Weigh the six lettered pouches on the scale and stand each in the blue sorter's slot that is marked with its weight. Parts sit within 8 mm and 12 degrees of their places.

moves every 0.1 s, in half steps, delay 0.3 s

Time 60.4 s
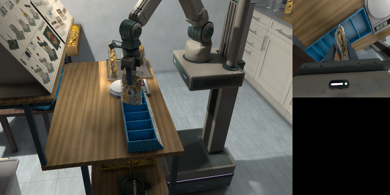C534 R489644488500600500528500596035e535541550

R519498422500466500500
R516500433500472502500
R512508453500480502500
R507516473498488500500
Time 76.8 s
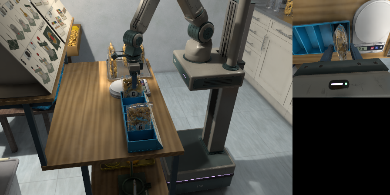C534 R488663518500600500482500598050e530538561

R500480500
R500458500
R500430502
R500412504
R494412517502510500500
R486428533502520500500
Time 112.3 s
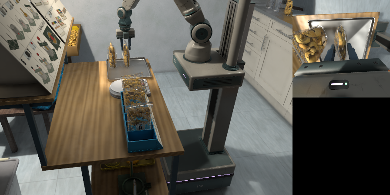C534 R470662629500600500597500522035e521539598

R503476406500494500500
R503496390500494500500
R502500385500494500500
R503500388500494500500
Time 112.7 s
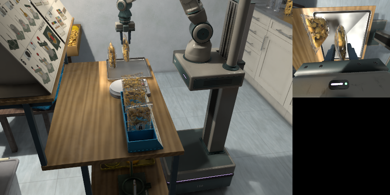C534 R471650619500600500597500524035e530533593

R503500388500494500500
R505500388498494500500
R503500388498494500500
R503500390500494500500
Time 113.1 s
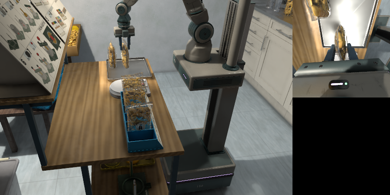C534 R471650595500600501596500528035e535531584

R503500388500492500500
R503500388500494500500
R503500394500494500500
R502512412
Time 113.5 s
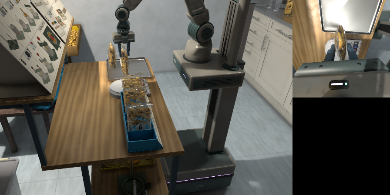C534 R472650572500600500595500532035e537531577

R502524432498496500500
R501530462
R500528486
R500518498
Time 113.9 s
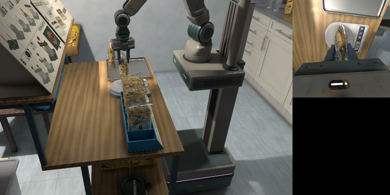C534 R474652552500600501593500536035e537532568

R500506502500500500528
hold
hold
hold
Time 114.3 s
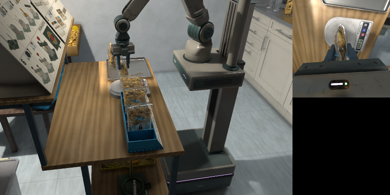C534 R473656548500600500593500537035e534535565

R500500500
hold
hold
hold
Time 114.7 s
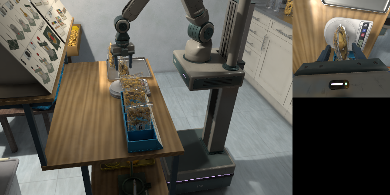C534 R474656549500600500593500537063e534535565

hold
hold
hold
hold
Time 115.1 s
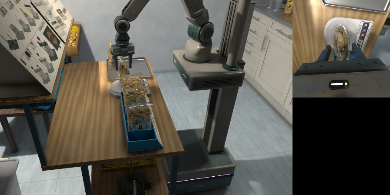C534 R473656548500600500593500537063e534535565

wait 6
R500500500500500500470
hold
hold
hold
R502492500
R502474502
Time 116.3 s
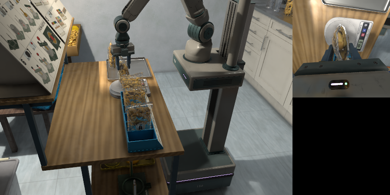C534 R473656548500600500593500537043e534535565

R500448502500496500500
R500418500500486502500
R500398500500478500496
R500386500500472500500
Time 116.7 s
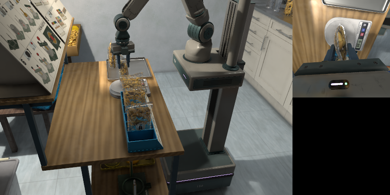C534 R474653549500600500593500537036e535534566

R503390492502468500500
R508402469502464500500
R515424441500462500500
R520454414500462500500
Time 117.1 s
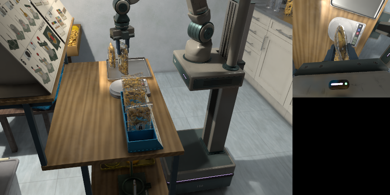C534 R473632548500600500586500552035e545528572

R524480396500464500500
R527494388500466498500
R528500386500468500500
R527500388500468500500
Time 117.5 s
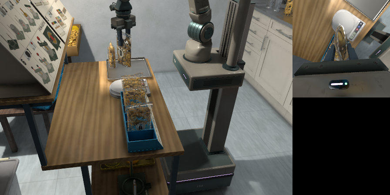C534 R477618535500600500569500573035e551526573

R528500386498468500500
R528500386498468500500
R527500388500468500500
R527498388500468500500
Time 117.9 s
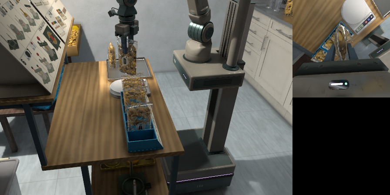C534 R483618511500600501550500587035e548529565

R528500386500468500500
R525500388498468500500
R527500388498468500500
R527498388498468500500
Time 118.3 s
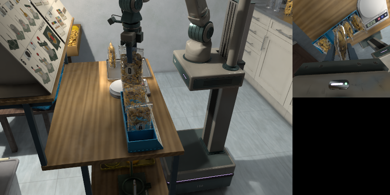C534 R489618488500600501529499596035e545534555

R527498388500468500500
R527500388500468500500
R525510394500470500500
R521534408498474500500
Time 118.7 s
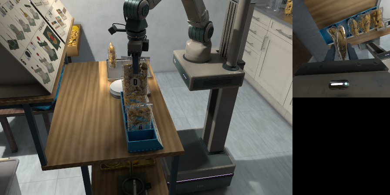C534 R495618465500600500506500600035e541543541

R516560431498482502500
R508580463498490502500
R504588486
R498586498500498500500
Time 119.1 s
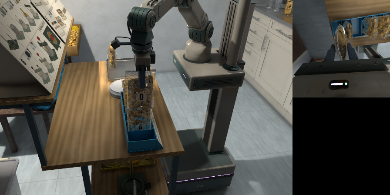C534 R501623444500600500485500599035e539557526

R498574500
R500554500
R500532502
R500512502
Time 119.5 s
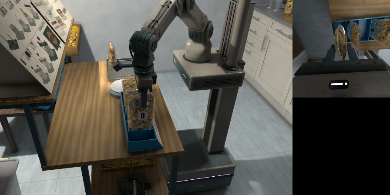C534 R502640441500600500482500598035e538564521

hold
R500500500
hold
R500504502
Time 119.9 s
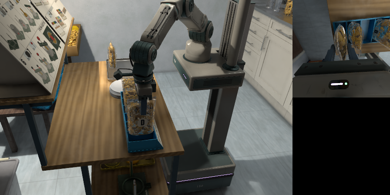C534 R502646441500600500482500598035e537566520

R502512502
R502524500
R502534500
R502544500
R500552500
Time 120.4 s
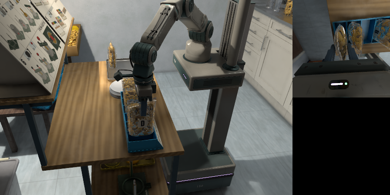C534 R502648441500600500482500598035e537566520

R500552500
R500544500
R500528500
R500512502
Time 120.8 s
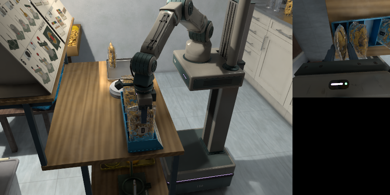C534 R502658441500600500482500598035e536569518

hold
hold
hold
R500500500500500500515
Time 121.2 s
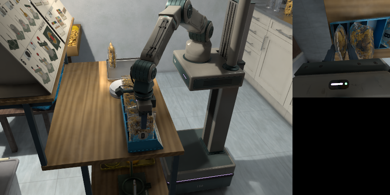C534 R502663441500600500482500598035e536572517

hold
hold
hold
R500492500
R500474500
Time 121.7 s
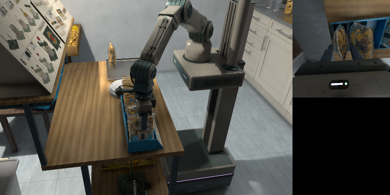C534 R502663441500600500482500598050e536572517

R500448500
R502420502
R499408512500502500500
R492414533500508500500
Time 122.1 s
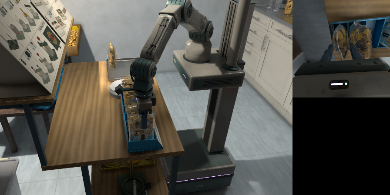C534 R502660441500600500482500598050e536571517

R483436562500516500500
R475468588500522498500
R472492603500524498521
R469504609500526500500
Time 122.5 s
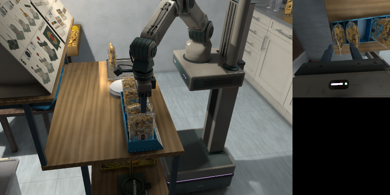C534 R501643445499600500486500599050e538563522

R471502609500526500500
R471502609500526500500
R469502609502526500500
R469502609502526500500
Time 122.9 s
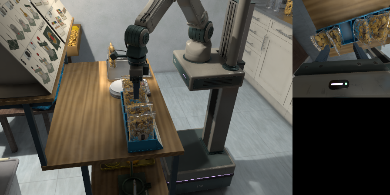C534 R494641466500600500504501600071e538549535

R471502607500526500500
R471502609500526500500
R471502609500526498500
R469502607500528498500
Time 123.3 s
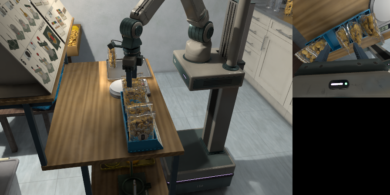C534 R488641489500600500522500597071e539540547

R469504607500526500500
R469502609502526500500
R471502609502526500500
R469502609500526500500
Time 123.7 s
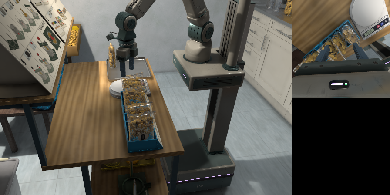C534 R481641511500600499541501591071e540535557

R469502607500526500500
R469502609500526500500
R471502607502528500500
R471502607502528500500
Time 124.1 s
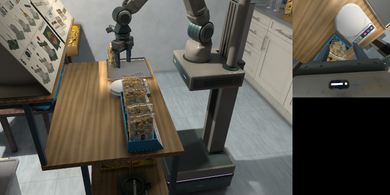C534 R475642533500600499557501582071e540532565

R469502607500526500500
R469504609500526500500
R469504609500526500500
R469502607500526500500
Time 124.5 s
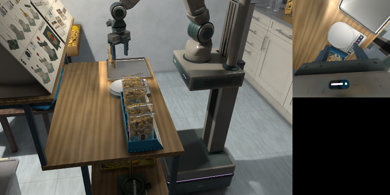C534 R468642556500600500572500569071e538531572

R469500607500526500500
R469502609500526500500
R471504609500526500500
R469502607502528500500
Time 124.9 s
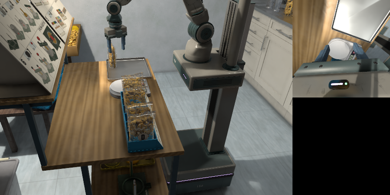C534 R461643578500600500584501555071e534532578

R469502607502528500500
R469502605500526500500
R472502601500524500500
R475502590500522500500
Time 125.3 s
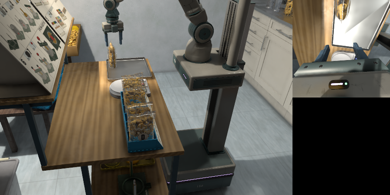C534 R455643600500600500593500538071e528535584

R480502570500518500500
R486500549500512500500
R492500531502508500500
hold
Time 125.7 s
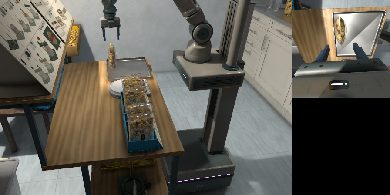C534 R449644620500600500598500522071e520539591

R500500504
hold
R500500500
R500506498
